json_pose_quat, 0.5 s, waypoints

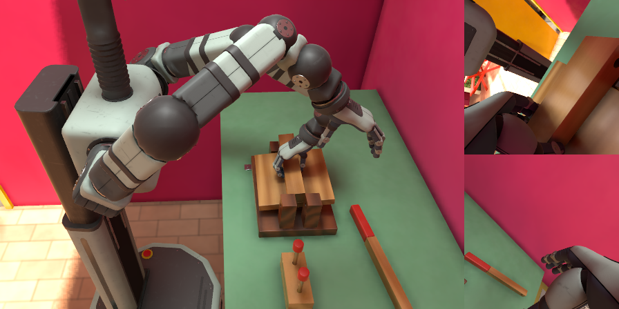R 545 -140 382, 0 0 -100, 100 0 0, 81, tips 13 -10 103, 18 89 104, 3 89 105, -11 90 102. L 474 55 108, 15 -11 -98, 99 8 14, 39, tips 13 -15 105, 18 -67 105, 4 -67 105, -10 -67 102. Base. Camera 365 -706 892, -5 72 -70, 100 7 -1
{"right": {"position": [0.545, -0.140, 0.382], "rotation": [0.001, -0.707, -0.707, 0.000], "gripper": 0.081, "thumb": [0.013, -0.010, 0.103], "index": [0.018, 0.089, 0.104], "middle": [0.003, 0.089, 0.105], "ring": [-0.011, 0.090, 0.102]}, "left": {"position": [0.474, 0.055, 0.108], "rotation": [0.090, 0.678, 0.730, 0.011], "gripper": 0.039, "thumb": [0.013, -0.015, 0.105], "index": [0.018, -0.067, 0.105], "middle": [0.004, -0.067, 0.105], "ring": [-0.010, -0.067, 0.102]}, "base": [0.000, 0.000, 0.000]}

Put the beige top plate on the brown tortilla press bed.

{"right": {"position": [0.545, -0.139, 0.382]}, "left": {"position": [0.477, 0.055, 0.095], "rotation": [0.064, 0.679, 0.731, -0.019], "gripper": 0.024, "thumb": [0.014, -0.050, 0.092], "index": [0.017, -0.047, 0.101], "middle": [0.004, -0.055, 0.103], "ring": [-0.010, -0.061, 0.101]}}
